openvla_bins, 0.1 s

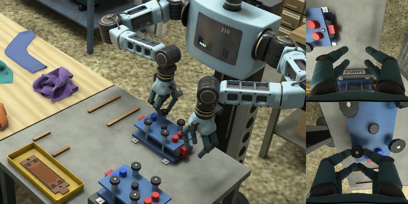R 30 23 1723, -9 81 58, -77 31 -55, 21, tips 18 -18 129, 19 19 131, -19 4 125, -19 -5 126. L 144 145 1509, -9 81 58, 70 47 -55, 38, tips 18 27 131, 19 -28 131, -19 -27 131, -19 27 131. Base. Camera 1125, 9 -81 -58

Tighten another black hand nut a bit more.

131 128 129 124 163 154 13 128 128 128 128 128 129 128 128 129 128 128 129 128 128 128 128 128 128 87 128 128 128 128 128 128 128 128 128 128 128 128 128 128 128
